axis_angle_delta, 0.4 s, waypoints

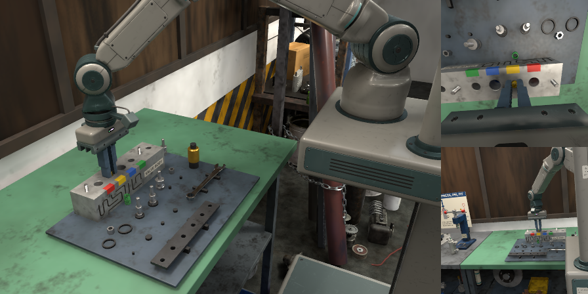R 551 404 86, -1 -1 -100, 0 100 -1, 9. Base. Camera -16 968 556, 40 -79 -47, -89 -45 0

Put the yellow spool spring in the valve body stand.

position: 0.0 0.0 0.0; rotation: -1.00 -0.01 0.01 0.1; gripper: 2.5
base: 0.0 0.0 0.0
